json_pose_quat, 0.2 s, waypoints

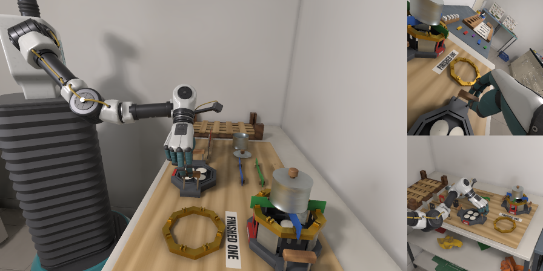R 382 -670 93, 1 -9 -100, -54 -84 7, 9, tips 15 33 124, 24 56 125, 6 57 125, -10 43 56, -22 42 51. Base. Camera 188 -1142 391, 43 83 -35, 89 -45 1
{"arm": {"position": [0.382, -0.670, 0.093], "rotation": [0.040, 0.958, -0.282, 0.019], "gripper": 0.009, "thumb": [0.015, 0.033, 0.124], "index": [0.024, 0.056, 0.125], "middle": [0.006, 0.057, 0.125], "ring": [-0.010, 0.043, 0.056], "little": [-0.022, 0.042, 0.051]}, "base": [0.000, 0.000, 0.000]}

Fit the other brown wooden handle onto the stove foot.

{"arm": {"position": [0.379, -0.668, 0.073], "rotation": [0.051, 0.955, -0.290, 0.033], "gripper": 0.000, "thumb": [0.020, 0.067, 0.109], "index": [0.020, 0.037, 0.117], "middle": [0.005, 0.043, 0.118], "little": [-0.021, 0.042, 0.051]}, "base": [0.000, 0.001, 0.000]}
